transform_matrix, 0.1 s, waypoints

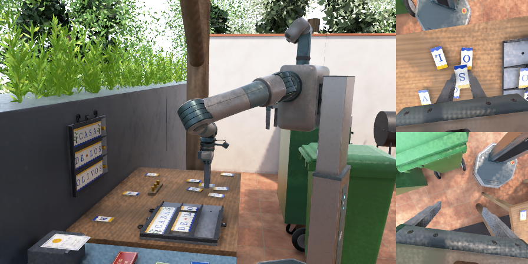R 345 -415 1036, 0 0 -100, 0 100 0, 128. L 366 327 853, 0 0 -100, -44 90 -1, 37. Base. Camera -401 1556 1367, 55 -82 -18, -83 -56 1
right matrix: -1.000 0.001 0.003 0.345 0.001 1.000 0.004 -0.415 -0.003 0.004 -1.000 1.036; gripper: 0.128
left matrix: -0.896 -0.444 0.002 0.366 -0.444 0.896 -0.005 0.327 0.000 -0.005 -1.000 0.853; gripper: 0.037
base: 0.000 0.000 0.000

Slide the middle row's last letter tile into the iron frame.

right matrix: -1.000 0.001 -0.002 0.345 0.001 1.000 -0.001 -0.415 0.002 -0.001 -1.000 1.036
left matrix: -0.890 -0.455 -0.003 0.350 -0.455 0.890 -0.003 0.436 0.004 -0.001 -1.000 0.850; gripper: 0.001
base: -0.001 0.000 0.000
